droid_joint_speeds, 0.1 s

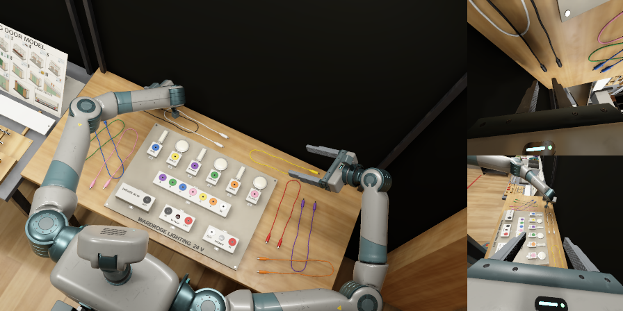R joints 84 64 -64 89 131 -78 -53, 629 -311 387, 14 80 -58, 98 -17 0, 100. L joints 78 25 -98 66 46 -96 -60, 778 371 63, 19 68 -71, -96 28 0, 36. Torso joints 765. Base. Camera -93 -246 1751, 42 9 -90, 42 -90 11

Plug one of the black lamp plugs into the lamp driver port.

[0.00, 0.00, 0.00, 0.00, 0.00, 0.00, 0.00, 0.22, 0.00, 0.00, 0.00, 0.00, 0.00, 0.00, 0.00, 0.72, 0.000, 0.000, 0.000, 0.00]
